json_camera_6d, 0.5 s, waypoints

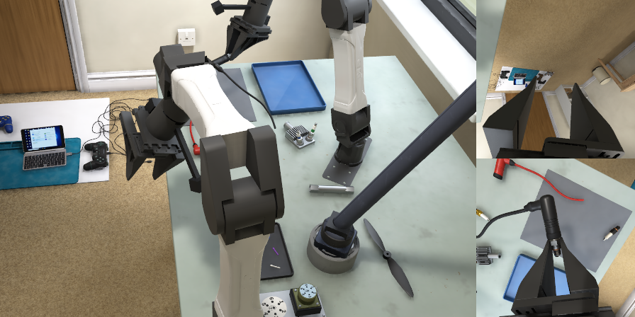R -21 -264 1300, -34 82 46, -71 -54 44, 14. L -175 30 945, -58 53 62, -74 -1 -68, 54. Camera 855, 6 -72 -69
{"right": {"position": [-0.021, -0.264, 1.300], "rotation": [-0.616, 0.183, -0.767, -0.713, -0.543, 0.443], "gripper": 0.014}, "left": {"position": [-0.175, 0.030, 0.945], "rotation": [0.353, 0.850, -0.391, -0.736, -0.006, -0.677], "gripper": 0.054}}

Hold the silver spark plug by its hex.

{"right": {"position": [-0.047, -0.240, 1.185], "rotation": [-0.335, 0.316, -0.888, -0.838, -0.530, 0.128], "gripper": 0.005}, "left": {"position": [-0.083, -0.057, 0.986], "rotation": [-0.185, 0.884, -0.429, -0.587, -0.450, -0.673], "gripper": 0.042}}
